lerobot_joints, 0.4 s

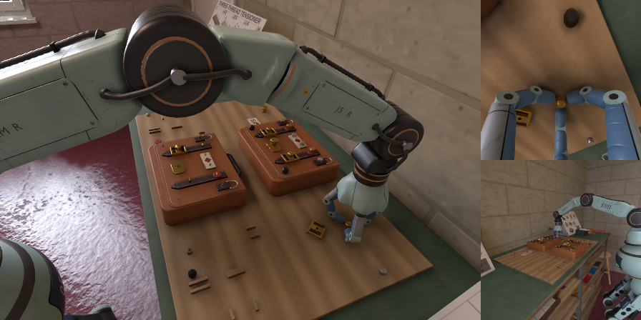R joints 27 59 52 4 62 56, 584 -306 11, 0 0 -100, 9 -100 0, 22, tips 0 -19 132, 16 10 132, -17 10 132. Torso joints 279. Base. Camera 146 -437 503, 52 58 -63, 76 -65 3
{"j1.pos": 26.8, "j2.pos": 59.3, "j3.pos": 51.9, "j4.pos": 3.9, "j5.pos": 61.7, "j6.pos": 56.5, "grip.pos": 16, "thumb_x.pos": 0.0, "thumb_y.pos": -18.8, "thumb_z.pos": 132.2, "index_x.pos": 16.1, "index_y.pos": 9.6, "index_z.pos": 132.0, "middle_x.pos": -17.0, "middle_y.pos": 9.8, "middle_z.pos": 132.1, "t1.pos": 278.6, "forward.pos": 0.0, "left.pos": 0.0, "turn_left.pos": 0.0}

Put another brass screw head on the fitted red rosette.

{"j1.pos": 26.8, "j2.pos": 59.5, "j3.pos": 51.9, "j4.pos": 3.9, "j5.pos": 61.5, "j6.pos": 56.5, "grip.pos": 8, "thumb_x.pos": 0.0, "thumb_y.pos": -12.6, "thumb_z.pos": 132.2, "index_x.pos": 10.6, "index_y.pos": 6.4, "index_z.pos": 132.1, "middle_x.pos": -11.8, "middle_y.pos": 7.2, "middle_z.pos": 132.1, "t1.pos": 278.5, "forward.pos": 0.1, "left.pos": 0.1, "turn_left.pos": 0.0}
